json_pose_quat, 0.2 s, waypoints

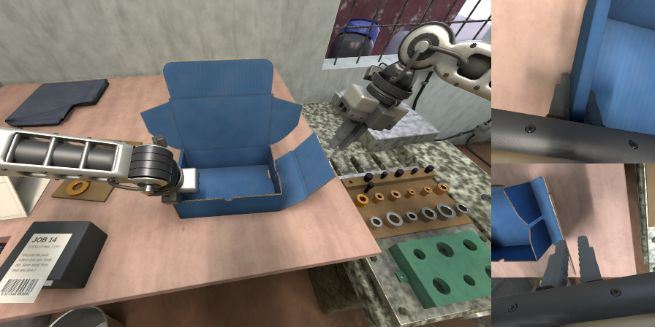R 453 -212 157, -1 32 -95, 6 -95 -32, 14. L 414 163 24, 38 4 -92, 9 -100 -1, 9. Base. Head 0 49. Camera 116 -1 470, 66 0 -75, 0 -100 0
{"right": {"position": [0.453, -0.212, 0.157], "rotation": [0.160, -0.987, -0.032, 0.002], "gripper": 0.014}, "left": {"position": [0.414, 0.163, 0.024], "rotation": [0.014, -0.980, -0.041, -0.196], "gripper": 0.009}, "base": [0.000, 0.000, 0.000], "head": [-0.001, 0.849]}

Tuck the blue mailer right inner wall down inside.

{"right": {"position": [0.456, -0.224, 0.123], "rotation": [0.231, -0.972, -0.037, 0.009]}, "left": {"position": [0.420, 0.168, 0.012], "rotation": [0.024, -0.976, -0.042, -0.213], "gripper": 0.007}}
